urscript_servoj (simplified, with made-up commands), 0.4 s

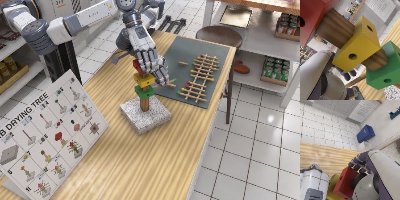R joints 98 14 -76 73 57 -95 67, 677 -45 288, 1 0 -100, 97 -24 1, 77, tips 15 1 124, 21 93 125, 4 92 125, -13 92 122, -27 95 107. L joints 82 16 -86 88 22 -83 69, 691 23 160, 39 22 -90, -92 6 -38, 19, tips 15 -30 125, 24 -64 126, 6 -63 125, -10 -39 64, -22 -39 59. Torso joints 695. Base. Camera 1229 -622 882, -48 52 -70, 73 68 1
right: servoj([1.7049, 0.2426, -1.3200, 1.2668, 0.9877, -1.6517, 1.1654])
right: rq_move(52)
right: set_thumb([0.015, 0.001, 0.124])
right: set_index([0.021, 0.093, 0.125])
right: set_middle([0.004, 0.092, 0.125])
right: set_ring([-0.013, 0.092, 0.122])
right: set_little([-0.027, 0.095, 0.107])
left: servoj([1.4376, 0.2739, -1.5035, 1.5299, 0.3860, -1.4444, 1.2039])
left: rq_move(204)
left: set_thumb([0.015, -0.030, 0.125])
left: set_index([0.024, -0.064, 0.126])
left: set_middle([0.006, -0.063, 0.125])
left: set_ring([-0.010, -0.039, 0.064])
left: set_little([-0.022, -0.039, 0.059])
set_torso([0.695])
set_base([0.000, 0.000, 0.0000])

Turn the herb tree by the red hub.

right: servoj([1.7096, 0.2407, -1.3176, 1.2635, 0.9895, -1.6550, 1.1625])
right: rq_move(59)
right: set_thumb([0.015, 0.003, 0.124])
right: set_index([0.021, 0.091, 0.125])
right: set_middle([0.004, 0.091, 0.125])
right: set_ring([-0.012, 0.092, 0.122])
right: set_little([-0.027, 0.093, 0.108])
left: servoj([1.4563, 0.3099, -1.4832, 1.5734, 0.4079, -1.4628, 1.1836])
left: set_thumb([0.015, -0.029, 0.125])
left: set_index([0.024, -0.064, 0.125])
left: set_middle([0.006, -0.064, 0.125])
left: set_ring([-0.009, -0.040, 0.066])
left: set_little([-0.021, -0.039, 0.060])
set_base([0.000, 0.000, -0.0001])
